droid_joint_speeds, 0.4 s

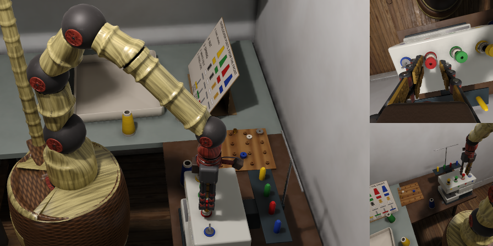R joints 48 -3 30 105 1 49 162, 343 -339 286, 0 1 -100, 51 86 1, 35. Torso joints 253. Base. Camera -168 -1185 1521, 33 65 -69, 89 -46 0

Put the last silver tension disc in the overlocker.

[-0.37, -0.05, -0.06, -0.01, 0.00, 0.12, 0.13, 0.73, 0.000, 0.000, 0.000, 0.000]
